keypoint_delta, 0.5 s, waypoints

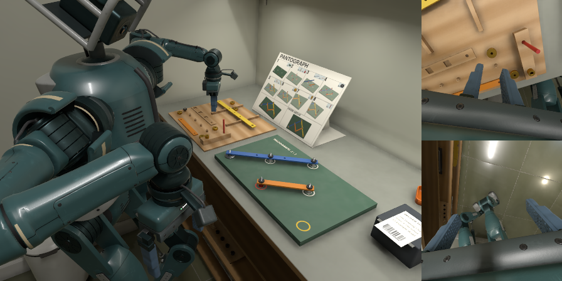R -73 445 376, -1 100 0, -58 0 -82, 110. L -2 556 1196, 0 100 -1, -12 -1 -99, 30. Base. Camera 676, -2 52 86, 100 3 0

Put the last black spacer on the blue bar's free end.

R500500500 L380520666529500502472499502 B500500500
